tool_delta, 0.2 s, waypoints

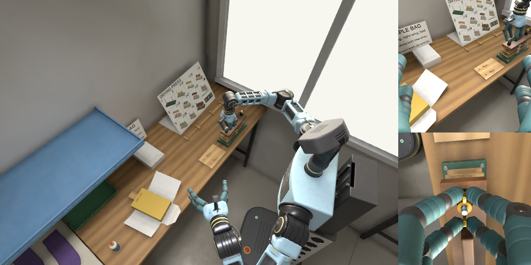R 149 1085 899, 0 100 0, -75 0 66, 1, tips 19 -8 132, 19 9 132, -19 8 132, -19 -9 132. L 22 828 381, -23 32 92, 97 1 24, 112, tips 19 66 131, 19 -66 131, -19 -66 131, -19 66 131. Base. Camera 1231, -1 78 62, 100 1 0

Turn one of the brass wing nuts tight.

R499501501500500528499t500513492i500481489m500480488r500518489 L500500500 B500500500
